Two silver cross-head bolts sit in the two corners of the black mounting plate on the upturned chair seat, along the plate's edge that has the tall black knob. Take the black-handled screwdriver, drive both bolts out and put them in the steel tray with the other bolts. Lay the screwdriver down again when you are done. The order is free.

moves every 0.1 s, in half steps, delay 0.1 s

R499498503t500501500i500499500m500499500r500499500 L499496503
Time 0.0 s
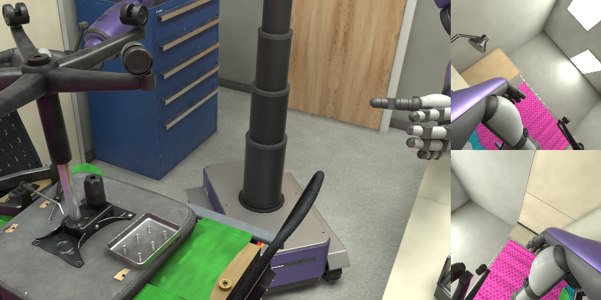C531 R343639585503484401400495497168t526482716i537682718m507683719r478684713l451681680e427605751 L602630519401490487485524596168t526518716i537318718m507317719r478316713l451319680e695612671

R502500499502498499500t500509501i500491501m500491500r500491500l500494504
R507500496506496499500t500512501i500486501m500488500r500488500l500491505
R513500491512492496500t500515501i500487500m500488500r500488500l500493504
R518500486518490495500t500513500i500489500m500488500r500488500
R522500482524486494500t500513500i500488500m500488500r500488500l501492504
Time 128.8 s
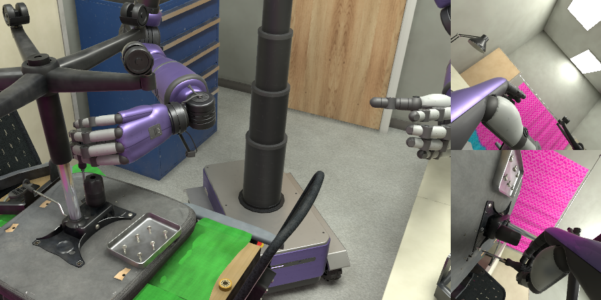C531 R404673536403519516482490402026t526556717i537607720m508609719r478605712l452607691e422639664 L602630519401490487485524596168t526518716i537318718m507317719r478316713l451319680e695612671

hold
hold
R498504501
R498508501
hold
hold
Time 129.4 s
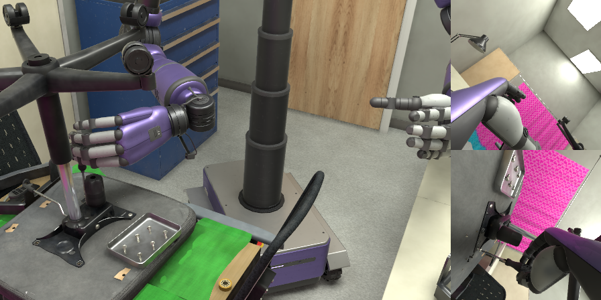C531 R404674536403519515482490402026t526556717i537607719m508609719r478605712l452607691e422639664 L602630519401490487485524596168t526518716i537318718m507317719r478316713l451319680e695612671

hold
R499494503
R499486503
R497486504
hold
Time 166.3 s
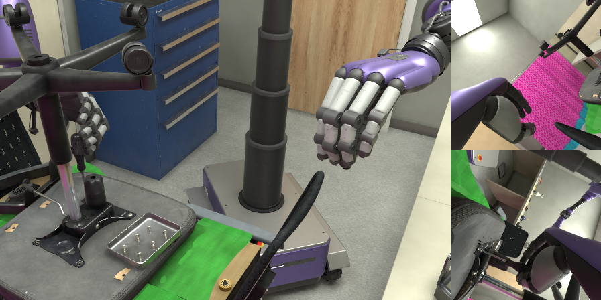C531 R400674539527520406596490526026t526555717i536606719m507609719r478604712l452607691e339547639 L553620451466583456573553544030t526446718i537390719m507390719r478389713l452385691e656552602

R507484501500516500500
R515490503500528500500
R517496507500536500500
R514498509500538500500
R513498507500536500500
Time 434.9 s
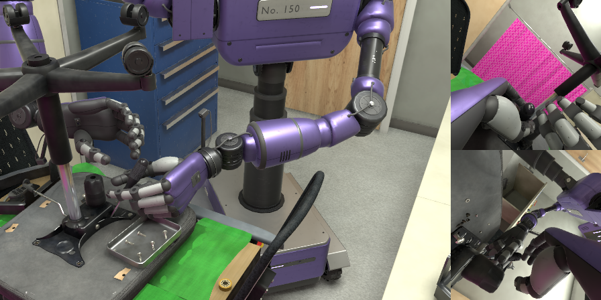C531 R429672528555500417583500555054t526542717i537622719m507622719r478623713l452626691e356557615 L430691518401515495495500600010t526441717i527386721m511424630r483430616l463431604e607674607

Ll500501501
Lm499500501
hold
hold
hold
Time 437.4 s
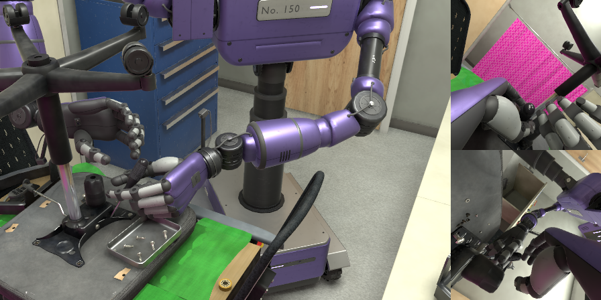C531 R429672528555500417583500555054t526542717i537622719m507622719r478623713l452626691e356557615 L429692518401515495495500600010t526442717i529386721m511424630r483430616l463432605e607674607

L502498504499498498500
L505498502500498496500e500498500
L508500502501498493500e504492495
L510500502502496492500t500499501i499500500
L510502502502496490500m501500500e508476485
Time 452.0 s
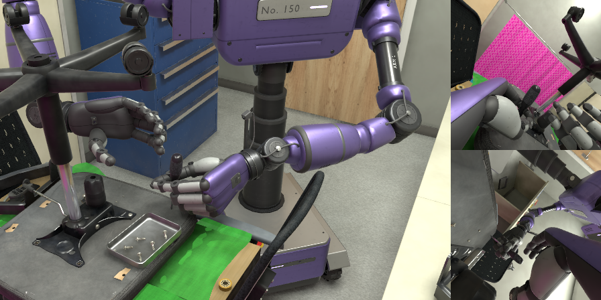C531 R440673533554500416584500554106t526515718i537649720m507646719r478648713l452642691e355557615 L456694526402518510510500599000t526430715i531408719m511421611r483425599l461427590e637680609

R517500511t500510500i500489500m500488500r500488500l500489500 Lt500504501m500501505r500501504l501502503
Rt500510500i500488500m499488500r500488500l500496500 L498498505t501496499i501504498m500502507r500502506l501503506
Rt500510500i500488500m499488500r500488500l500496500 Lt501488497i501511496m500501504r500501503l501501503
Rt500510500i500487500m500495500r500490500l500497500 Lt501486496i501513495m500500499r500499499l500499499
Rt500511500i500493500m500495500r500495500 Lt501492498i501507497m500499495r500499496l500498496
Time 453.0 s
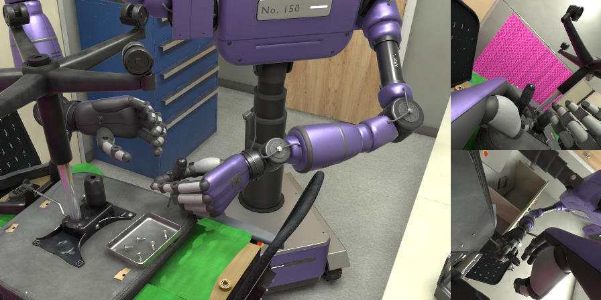C531 R443673534553500415585500553057t527540718i536622719m507623719r479624713l451628691e355557615 L456694526402519510510500599000t526432716i529405720m511422612r483426600l461428591e637679609

Rt499500500i500501500m500501500 Lt501488497i502511496m500501503r500501502l500500502
Rt500496501 Lt501487496i502513495m500499498r500499498l500499498
Rt499492501 Lt501492498i501508497m500499495r500499495l500498496
Lt500501500i500501500m500499495
Lt500504501i500497501m500499496r500498497l500499498
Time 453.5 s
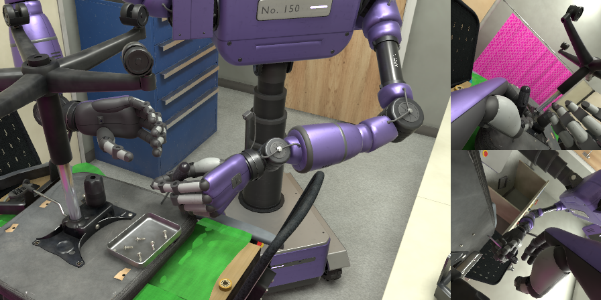C531 R443673534553500415585500553055t526541718i536623719m507623719r479624713l451628691e355557615 L456694526402519510510500599000t526429715i530408719m511422613r483426600l461428591e637679609

Lm500500501r500500502l501501501
Lm500501505r500501504l501502503
Lt501495499i500505499m500502507r500502505l501502505
Lt501491498i501509497m500500502r499500501l501500501
R496498502t500502500i500499500r500497500l500497500 L499498503499500498500t500494499i500507498m500499497r499499497l501499498
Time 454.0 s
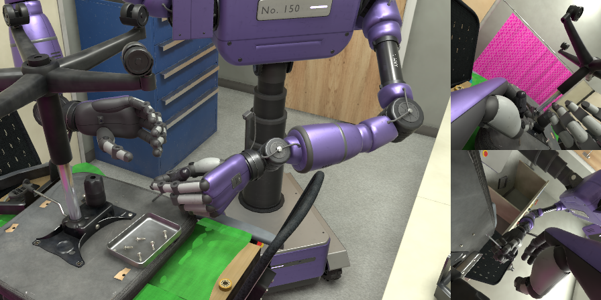C531 R443673534553500415585500553056t526541717i536623719m507623719r479624713l451628691e355557615 L456694526402519510510500599000t527431716i530407720m511423616r483427603l462429594e637679609

R492498502t501509499i500495499m500498500 L499498503499502494500t500494499i500507498m500499495l501498496
R483498502t500502500i500499500m501500500 L500496504500504487500t501492498i501509498m500499496r500499497
R473500501500502500500t501509498i500495499m500497499 L499494503500506479500t501490497i502511496r500499498l500499498e510398442
R469500501t499497500i500500501m500498500 L501494502499508473500t501489496i502513495m500500499e506372435
R470500500t500503500i500498500m500499500 L502492504499510469500t501487496i502514495m500500499r499499499e500348432
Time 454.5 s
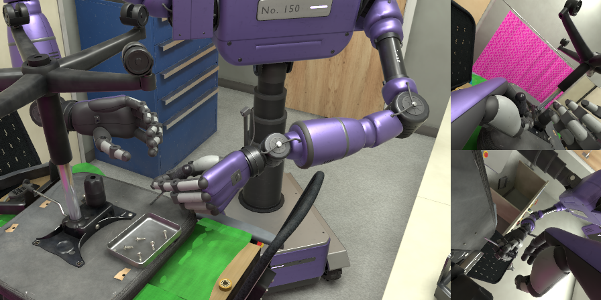C531 R439673534553500415585500553046t527548716i536619719m507621719r479621713l451625691e356556616 L456694526405528512513499599000t527430717i530410719m511421611r483425599l461427590e639664600

R478500501t500508499i500496499m500498500 L502490504499510469500r499499499e490332435
R487500500t500497501i500501500m500499500 L502490504499510469500e479326443
R492500502 L504490503498510467500i502514495e466320453
R496498502 L505490504500512466500e453316464
L503490505500512466500i502515495e439316476
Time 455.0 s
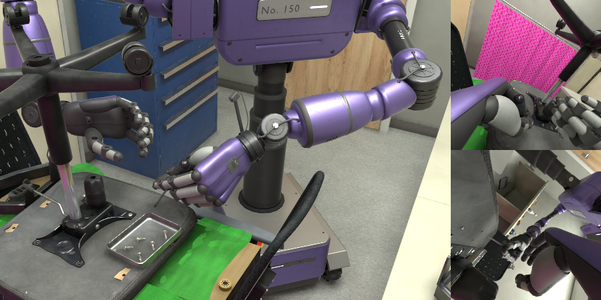C531 R434673533553500415585500553048t527545717i536620719m507620719r479621713l451625691e355556616 L458694527416551519519495598000t526430717i530410719m511421610r482425598l461427589e635629589

L503488505499510469500e430320487
L504490507499508469500e420330499
L506488506499508469500t501488496i501513495e425362508
L503484505497508470500t501490497i501511496e433404511
L503484505496508468500t502487496i502513495e455456508
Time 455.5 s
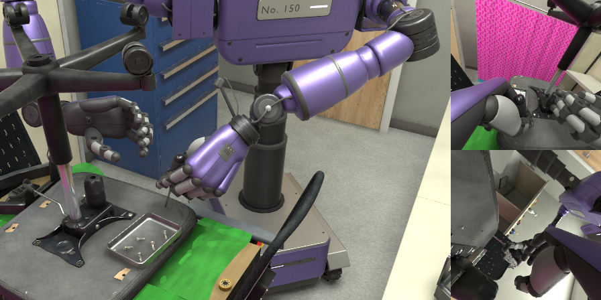C531 R434673533553500415585500553050t526544718i536620719m507620719r479621713l451625691e355556616 L460692527432569526525488596000t526431717i529410719m511421610r482425598l461427589e620593588

L502484508496508471500t502486496i503515495e478512501
L502486508498508476500e486538496
L500488504500504484500e491542496
L499492507499504489500t502485495e495538496
hold
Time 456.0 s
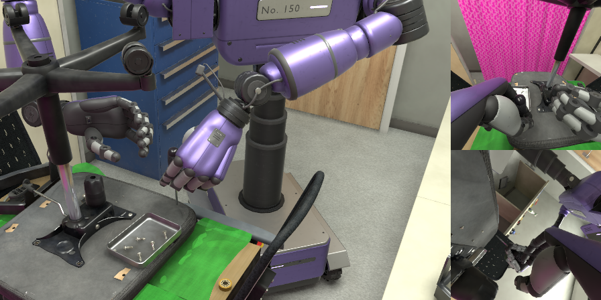C531 R434673533553500415585500553050t526544718i536620719m507620719r479621713l451625691e355556616 L462690528450582528527484595000t526431717i530410720m511421610r482425598l461427589e615592589

L502498504500500500500
hold
hold
L496500505496500502500e502532495
L491502505492500502500e507534496
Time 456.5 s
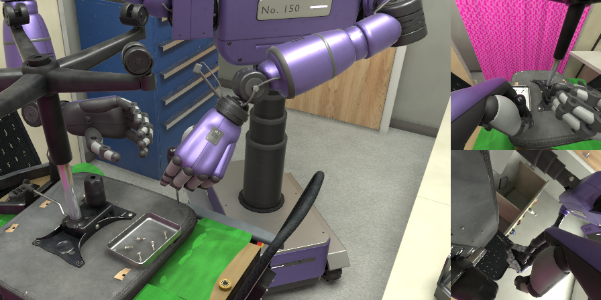C531 R434673533553500415585500553050t526544718i536620719m507620719r479621713l451625691e355556616 L462690528451582528527484595000t526431717i530410720m511421610r482425598l461427589e615593589

L487504505488500502500e503532496
L487504505486500503500e500530496
L488502507488500504500e504534495
L492502506490500503500e509538495
L496508505e509546495
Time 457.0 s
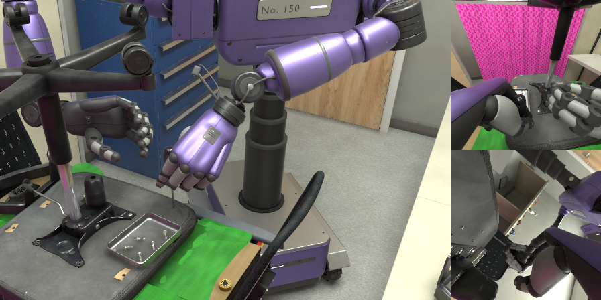C531 R434673533553500415585500553050t526544718i536620719m507620719r479621713l451625691e356556616 L458692527449584519528495596000t526431717i530410720m511421610r482425598l461427589e616597588

L497514506e509554495
L500514504e507550496
L502512504e510548497
hold
hold
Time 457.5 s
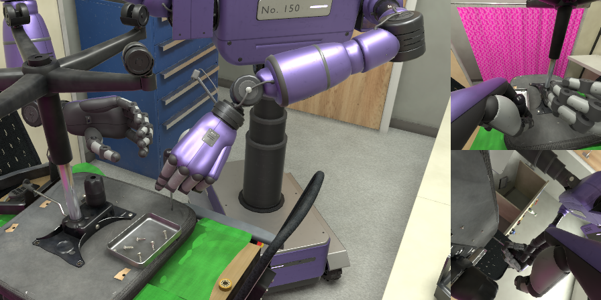C531 R434673533553500415585500553050t526544718i536620719m507620719r479621713l451625691e356556616 L458694527449584519528496596000t526431717i530410720m511421610r482425598l461427589e618605588

hold
hold
Rm500501501r500498500l500498500 L499500503501498506500e512538498
Rt500504499i500498499m500500501 L499500503502496512500e526558498
Rt500501500i500499500m500499500 L502502504502494521500e545586499
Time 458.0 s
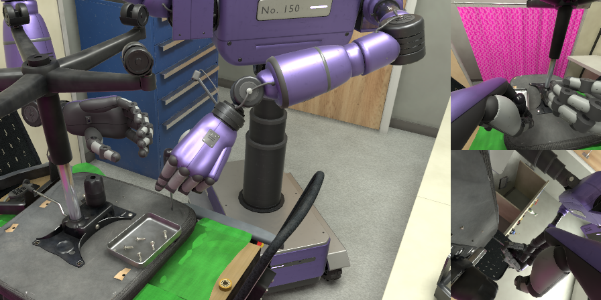C531 R434673533553500415585500553050t526544718i536620719m507620719r479620713l451624691e356556616 L458695527446582518527496596000t526431717i530410720m511421610r482425598l461427589e620609587

Rt500504499i500498500 L503500501503492530500e553588501
Rt500507499i500497500m500498499 L502504504505492536500
R501498502t501511498i500495499m500497499 L501500502506492537500
R513500507t500497501i500501500m500499500 L500504504506492537500
R524500512m500501501 L500502504505492538500
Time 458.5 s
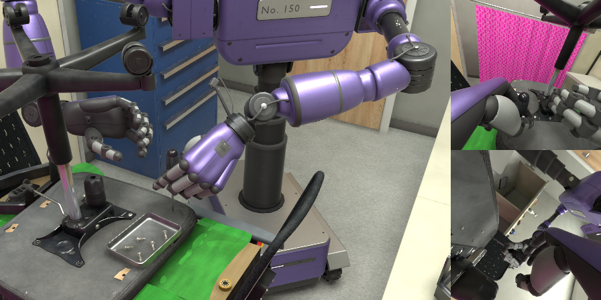C531 R434673533553500415585500553036t527554716i536615719m507617718r479619713l451623691e356556616 L457693527425564516521500598000t526430717i530410720m511421610r482425598l461427589e634636590

R543500518 L498504505506492540500e528632540
R557500522 L498502505506490540500e519622544
R561500522 L499502503506490540500e509624552
R556498520 L498502505506490537500e497630563
R547498516 L499502503505490536500
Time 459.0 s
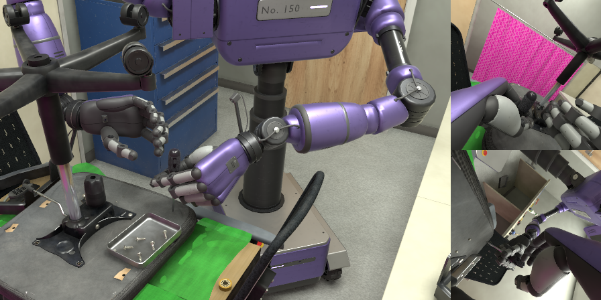C531 R448674537551500414586500551047t526546718i536618719m507619720r479619713l451623691e355557616 L456692527407536513514501599000t526430717i530410720m511421610r482425598l461427589e638667602

R540500511 L499500503504490532500t501492498i501508497m500499496r500498497l500498497
R533500498 L500502504504492525500t500499499i500501499r500498496
R527500483 L497500504503494519500t500500499i500500499m500501502r500501501l501501501
R522500477 L497498504502494512500m500502507r500503506l502503505
R518500479 Lm500502509r500503507l502503507
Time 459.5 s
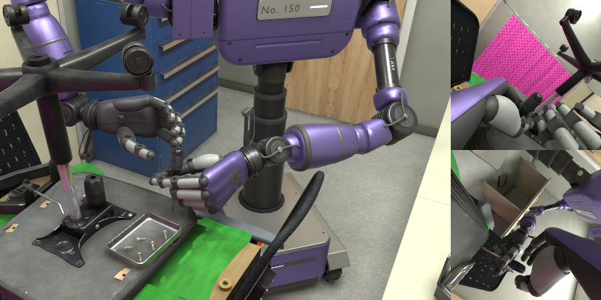C531 R458674536552500414586500552047t526546718i536618719m507619720r479619713l451623691e353561615 L455691527402515508509500600000t526432717i530409719m511421609r483425597l461426588e634688615

R510500490 L499498503501498502500m500501506r500502505l501502505
R504498498 Lt500499500i500502500m500501504r501501503
Lm500500503r501501502l500501502
L499498503m500500502r500500502
Lt500498500
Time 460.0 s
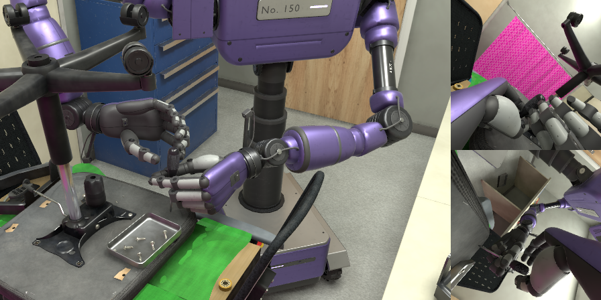C531 R460674533553500415585500553047t526546718i536618719m507619720r479619713l451623691e353562615 L455691527401514507507500600000t526432717i530409720m511423618r484427604l462430595e633690617

Lm500500501l501500501
Li500502499
R507500501
R516500496 Lt501497499i500503499
R518502491 Lt501498499i500502499
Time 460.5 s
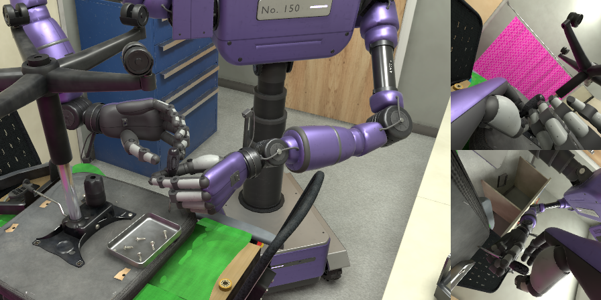C531 R461675533553500415585500553047t526546718i536618719m507619720r479619713l451623691e353563615 L455691526401514507507500600000t526432717i529409719m511423619r483427605l462430596e633690616

R516500487
R511500487
R507500492
R503498496
hold
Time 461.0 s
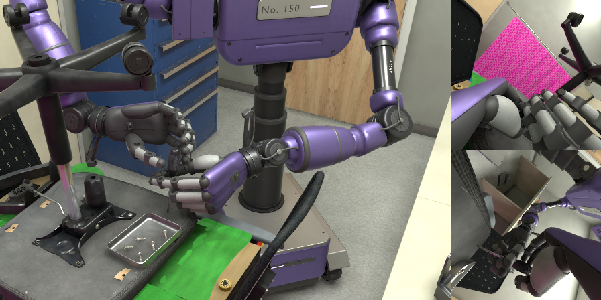C531 R464675529553500415585500553047t526546718i536618719m507619720r479619713l451623691e351566614 L455691526401514507507500600000t526432716i529409719m511423619r483427605l462430596e633690616

hold
hold
hold
Rt500504500i500498500m500496500r500497500l501496500
Rt500505500i500496500m500494500r500495500l501494500
